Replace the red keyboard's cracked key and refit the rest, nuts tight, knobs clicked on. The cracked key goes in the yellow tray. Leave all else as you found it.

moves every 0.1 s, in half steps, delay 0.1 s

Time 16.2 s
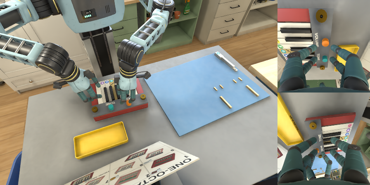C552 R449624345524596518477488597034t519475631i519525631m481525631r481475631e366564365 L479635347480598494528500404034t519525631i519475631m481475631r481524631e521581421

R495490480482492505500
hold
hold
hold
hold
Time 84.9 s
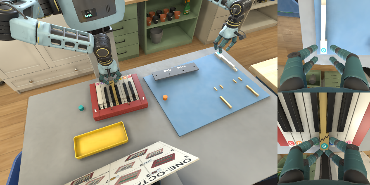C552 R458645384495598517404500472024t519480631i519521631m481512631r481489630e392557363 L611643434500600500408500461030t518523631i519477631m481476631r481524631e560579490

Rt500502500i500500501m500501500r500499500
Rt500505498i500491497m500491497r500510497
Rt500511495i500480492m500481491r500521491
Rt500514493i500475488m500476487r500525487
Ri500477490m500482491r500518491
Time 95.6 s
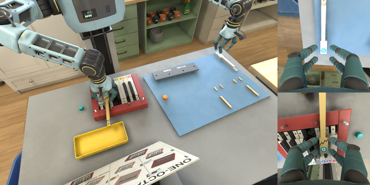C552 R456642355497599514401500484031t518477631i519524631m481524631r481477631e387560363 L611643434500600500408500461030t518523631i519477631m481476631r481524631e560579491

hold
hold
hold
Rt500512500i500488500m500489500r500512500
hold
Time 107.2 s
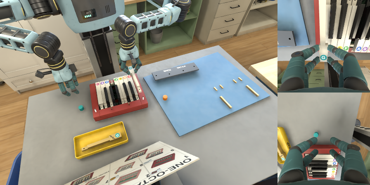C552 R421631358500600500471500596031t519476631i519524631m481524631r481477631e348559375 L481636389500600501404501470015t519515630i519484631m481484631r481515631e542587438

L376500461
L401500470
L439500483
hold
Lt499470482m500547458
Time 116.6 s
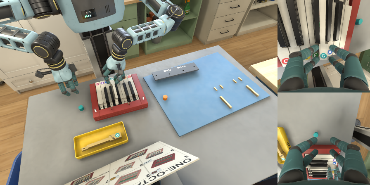C552 R421631358500600500471500596031t519476631i519524631m481524631r481477631e348559375 L460644382466593490410464475026t519522631i519480631m481480631r481521631e537599438

L500504502505498486500i500491502m500489502
Li500491502m500489502
L504504502502500494500
hold
hold
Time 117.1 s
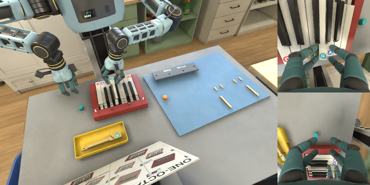C552 R421631358500600500471500596031t519476631i519524631m481524631r481477631e348559375 L460644382472596492408471474028t519522631i519477632m481477631r481521631e534597435

Li500494501
Lm500493502
Lt500493500i500506500m500504501r500493500
Lt500496499i500507498m500506498r500494498
Lt500484494i500526490m500526490r500476490
Lt500474486i500542475m500541475r500461475
Lt500467480i500546464m500546465r500454464
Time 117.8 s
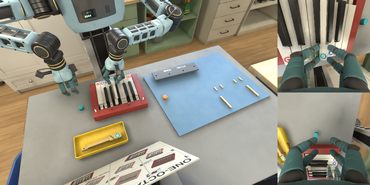C552 R421631358500600500471500596031t519476631i519524631m481524631r481477631e348559375 L460644382473596492408472474015t519515629i519484630m481486629r481515630e534597434

Lt500471482i500538471m500538471r500458467
Li500540468m500540468
Lt500475485i500542465m500542465r500462469
Lt500477486m500543464r500463471
hold
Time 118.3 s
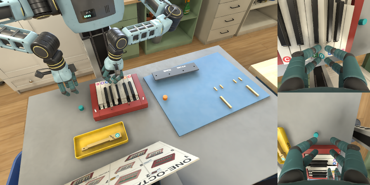C552 R421631358500600500471500596031t519476631i519524631m481524631r481477631e348559375 L460644382473596492408472474007t519509626i519487630m481486630r481509627e534597434

Lt500478487i500541466m500542466r500464473
Lt500489495i500523488m500524488r500481490
L504502504t500501500i500499500m500499500r500501500
L504502504500500498500t500502500i500498500m500497500r500502500
L504500504t500504500i500495500m500495500r500504500
L502500504t500509502i500489501m500489501r500509501
L500498502502500498500t500513503i500487501m500490501r500513502
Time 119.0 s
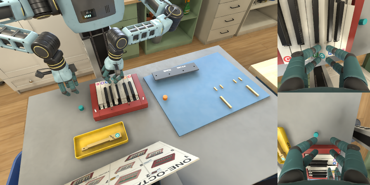C552 R421631358500600500471500596031t519476631i519524631m481524631r481477631e348559374 L460644382473596492408472474012t519513627i519485629m481484630r481513628e534597434

L498498502502500492500t500514504i500491501r500514503
L498498502505500484500t500507502r500508502
L496500502507500476500t500501501r500503501
L494500500509500468500
L494502500509500466500t500499500
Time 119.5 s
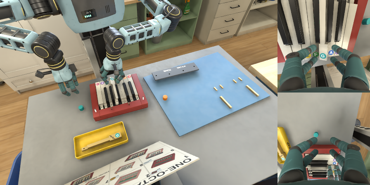C552 R421631358500600500471500596031t519476631i519524631m481524631r481477631e348559375 L460644382481598494406480473037t519527631i519474631m481475631r481526631e531595431

L494502500507500468500
L496502502505500478500
hold
hold
hold
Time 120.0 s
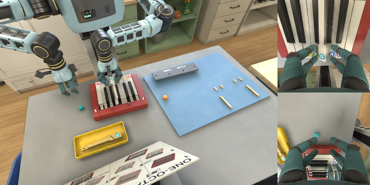C552 R421631358500600500471500596031t519476631i519524631m481524631r481477631e348559375 L459645381499600500404499472036t519526631i519474631m481475631r481526631e523591424

hold
hold
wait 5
L502500504t500496500i500504500m500504500r500496500
L502502504
L502504504t500496500i500504500r500496500
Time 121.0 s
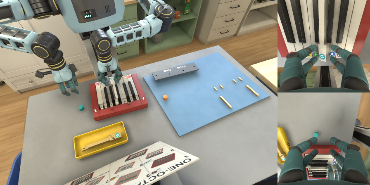C552 R421631358500600500471500596031t519476631i519524631m481524631r481477631e348559375 L459645382500600500404500472033t519524631i519475631m481476631r481525631e523591424

L502504504t500493498i500510497m500511497r500490497
L502504504t500499500i500501500m500501500r500500501
Lr500500501
Lt500502501m500497501r500502501
L500498502
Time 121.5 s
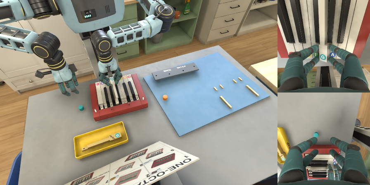C552 R421631358500600500471500596031t519476631i519524631m481524631r481477631e348559375 L459646382500600500404500472026t519521631i519479630m481480630r481521631e523592425

L498498502
L498496502
L498494502
L498494502
L498496502
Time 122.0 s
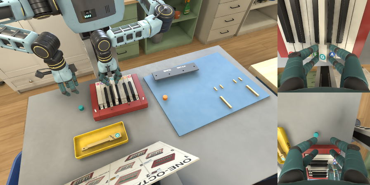C552 R421631358500600500471500596031t519476631i519524631m481524631r481477631e348559375 L459645382500600500404500472027t519521631i519478631m481479631r481521631e523592424

hold
hold
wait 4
L500498502
L498496502
L498494502
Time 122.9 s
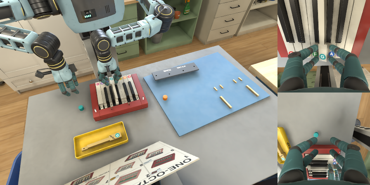C552 R421631358500600500471500596031t519476631i519524631m481524631r481477631e348559375 L458645382500600500404500472027t519521631i519478631m481479631r481521631e522591424

L496494502
hold
hold
hold
hold
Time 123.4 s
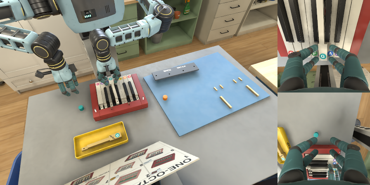C552 R421631358500600500471500596031t519476631i519524631m481524631r481477631e348559375 L458644381500600500404500472027t519521631i519478631m481479631r481521631e522591424

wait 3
Lt500496500r500498500
hold
hold
Lt500496500r500498500
Lt500496500
Lr500498500
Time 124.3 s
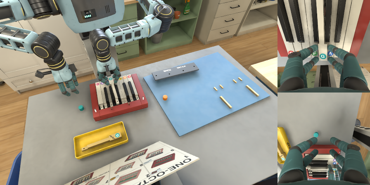C552 R421631358500600500471500596031t519476631i519524631m481524631r481477631e348559375 L458644381500600500404500472022t519516631i519478631m481479631r481519631e522591424

hold
Lt500497499r500498500
Lt500496499
Lt500495499r500498500
hold
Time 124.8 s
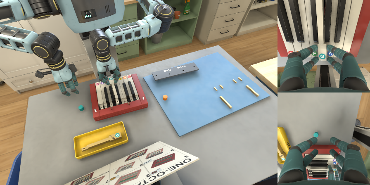C552 R421631358500600500471500596031t519476631i519524631m481524631r481477631e348559375 L458644381500600500404500473021t519514631i519477631m481478631r481517631e522591424

Lr500498500
Lt499498499i500502500
hold
L502498502500502498500
L502498504500504498500
L502500504502504494500
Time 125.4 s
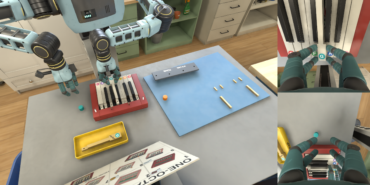C552 R421631358500600500471500596031t519476631i519524631m481524631r481477631e348559375 L458644381500600500404500473020t518513631i519476631m481477631r481515631e522591424

L500500504504504492500
L498500502509504488500
L496500502511502486500
L496500500511502488500
L498500500508500492500
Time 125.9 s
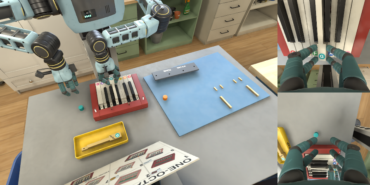C552 R421631358500600500471500596031t519476631i519524631m481524631r481477631e348559375 L458644382506600504403507476020t518513631i519476631m481477631r481515631e518590422

L500500500506500496500
L502500500
L502500500502500500500
L502500498
hold
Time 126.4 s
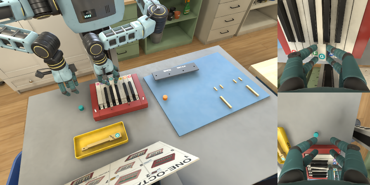C552 R421631358500600500471500596031t519476631i519524631m481524631r481477631e348559375 L458645381509599509404511476020t518513631i519476631m481477631r481515631e515589420

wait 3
L502500502
hold
hold
Lt501501500i500501500
Lt501500500i500499500m500501500
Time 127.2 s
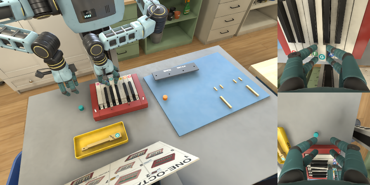C552 R421631358500600500471500596031t519476631i519524631m481524631r481477631e348559375 L458645381509599509404511476020t518513631i519476631m481477631r481515631e515589420

Lt500502500i500498500m500498500r500502500
Lt499504500i500495500m500495500r500505500
Lt500514500i500491500m500490500r500511500
Li500495500m500494500r500510500
Lt501513500i500501500m500499500
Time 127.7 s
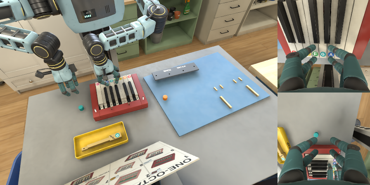C552 R421631358500600500471500596031t519476631i519524631m481524631r481477631e348559375 L458645381509599509404511476034t518520631i519471631m481472631r481521631e515589420

Lt501509500m500502500
Lr500502500
hold
L502492504498498504500t500502500m500501500
L504478506492496508500t500501501
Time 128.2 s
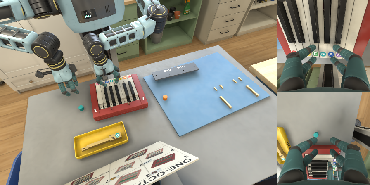C552 R421631358500600500471500596031t519476631i519524631m481524631r481477631e348559375 L458645381509599509404511476041t519530631i519473632m481472631r481527631e515589420

L506468506487496513500t500499501
L506462506485496515500t500497500
L506468506487496511500t500496500
hold
hold
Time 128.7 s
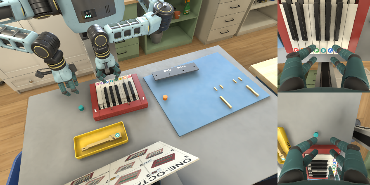C552 R421631358500600500471500596031t519476631i519524631m481524631r481477631e348559375 L458639381501600500404501473039t519528631i519473632m481473631r481527631e521588423

hold
hold
hold
L502498504
hold
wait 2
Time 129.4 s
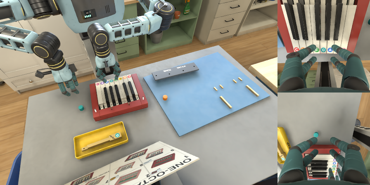C552 R421631358500600500471500596031t519476631i519524631m481524631r481477631e348559375 L458638381501600500404501472038t519527631i519473632m481473631r481527631e522588423

R520500511t500504499i500495499m500496499r500505499 L534500509500488502500t500495500i500506500m500505500r500495500
R543504520t500515495i500479493m500479493r500521493 L571500517500474502500
R573506531t500504499i500494499m500494499r500506499 L615500527500456502500t500495500i500506500m500505500
R592508538t500514495i500479492m500479492r500521492 L645500534500446500500t500495500i500504500m500505500r500495500
R604510545500500498500t500495502i500507503m500507503r500492503 L662502539502438500500t500496499i500506498m500506499r500495499
R610510547t500495502e610480467 L666502543502436500500t500488496i500518493m500517494r500483494
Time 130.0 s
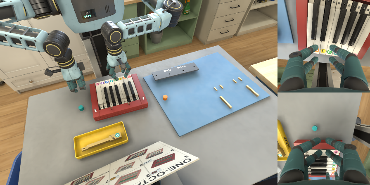C552 R430632361500600500471500596010t519486629i519512628m481512628r481489628e357557370 L474638385499600499411499454026t519521631i519479632m481478631r481522631e535589432

R612512549 L666502543502434500500t500496499i500506498m500505498r500495499
R614510549 L666500543502434500500t500502501i500497501m500498501r500502501
R616510549 L668502545502434500500
R616510549500500496500 L668502545502434500500
R614512549 L666502545502436498500
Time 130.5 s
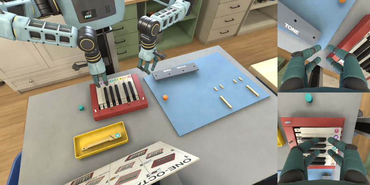C552 R454635371500600500471500596021t519481631i519518631m481518631r481481631e382554364 L508639393498600500442499418018t519518631i519484630m481483630r481517630e553588456

R614512549500502496500 L662500545502436498500
R614512547500502496500 L662500545502436498500
R614512547 L660500545502434500500
R614512547 L660500545500434500500
R610514547500500496500 L656502545500436500500
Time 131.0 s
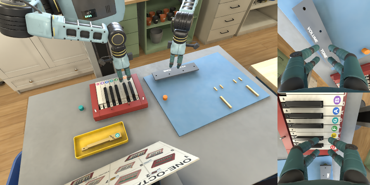C552 R478638381501600500471500596022t519481631i519519631m481519631r481481631e406558366 L543639402498600500486500401022t519519631i519481631m481481631r481519631e559584478

R602522542 L652508545500442498500
R593530536 L642518542500450498500
R575536525 L617530535500466498500
R555534518 L587538528500482498500
R532524509 L549530516
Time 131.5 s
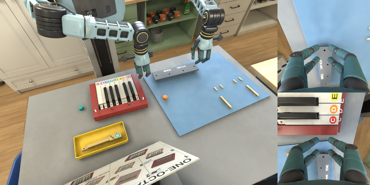C552 R499643389501600501471499596022t519481631i519519631m481519631r481481631e426565375 L574642411497600499525500403022t519519631i519481631m481481631r481519631e560582487

hold
hold
L498498500500500498500
hold
hold
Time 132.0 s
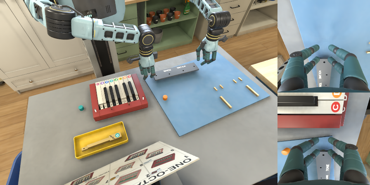C552 R504646390502600501471500596022t519481631i519519631m481519631r481481631e430568378 L581646413498600499528500404022t519519631i519481631m481481631r481519631e560583487

hold
hold
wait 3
L494498500
L492498500
hold
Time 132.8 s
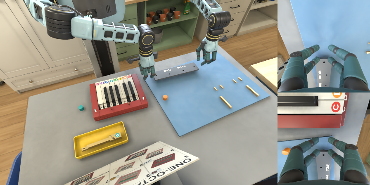C552 R504646390502600500471500596022t519481631i519519631m481519631r481481631e430568378 L581646413498600499528500404022t519519631i519481631m481481631r481519631e560583487

hold
hold
R500518502 L498516500
R504534502 L496534500
R508538504 L492538500
R510530504 L488528497
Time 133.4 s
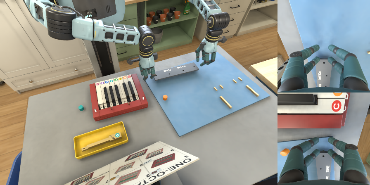C552 R504648390502600501472500596022t519481631i519519631m481519631r481481631e431569378 L580648413498600499528500404022t519519631i519481631m481481631r481519631e560584486

R512516507 L484514497
R514506507500502498500 L480504495
L484500497
R506496504 L490496498
R504480502 L492480498
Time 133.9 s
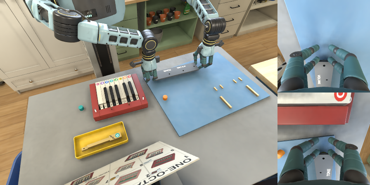C552 R507652391502600501472500596022t519481631i519519631m481519631r481481631e433572380 L578652412498600499528500404022t519519631i519481631m481481631r481519631e559585486

R502462502 L490462498
R492448496 L480448491
R479446487 L467446483
R459448472 L449448466r500500501
R444454460m500501501r500500501e449460466 L432454453m500499500
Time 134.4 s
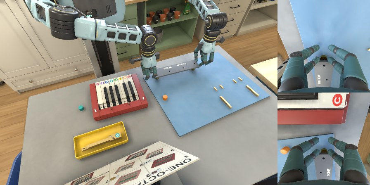C552 R505646390503600500472500596022t519481631i519519631m481519631r481481631e431568378 L577646412498600499528500404022t519519631i519481631m481481631r481519631e560583486

R430466449 L418466440
R422478443 L411480436
R418490440 L407490434e495504436
R417494438 L405496434e491508434
R417496438 L405496434r500501500
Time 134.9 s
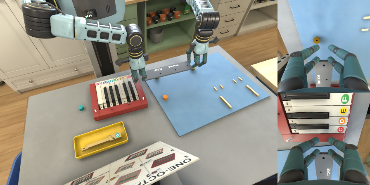C552 R491640379503600501472500596022t519481631i519519631m481519631r481481632e417561370 L563640400499600500528500404022t519519631i519481631m481481631r481519632e559584477

R417496438 L405498434
R417498438r500500499 L405498434
R417496438m500501500 L405498434
R417496438 L405496434
R417496438 L405496434
